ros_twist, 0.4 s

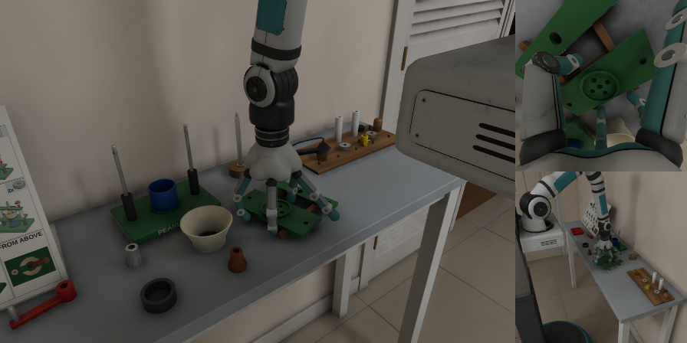R 466 127 873, 0 0 -100, -27 96 0, 94, tips 0 -55 147, 113 -37 129, 33 44 147, -32 45 147, -113 -36 129. Base. Camera -6 458 1288, 74 -46 -49, -55 -83 -4

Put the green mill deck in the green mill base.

twist: {linear: {x: 0.000, y: 0.000, z: 0.000}, angular: {x: 0.00, y: 0.00, z: 0.00}}
gripper: {position: 0.069}
thumb: {thumb_x: 0.000, thumb_y: 0.034, thumb_z: 0.000}
index: {index_x: 0.000, index_y: 0.000, index_z: 0.000}
middle: {middle_x: -0.022, middle_y: -0.028, middle_z: 0.000}
ring: {ring_x: 0.018, ring_y: -0.027, ring_z: 0.000}
little: {little_x: 0.000, little_y: 0.000, little_z: 0.000}
cmd_vel: {linear: {x: 0.000, y: 0.000}, angular: {z: 0.000}}
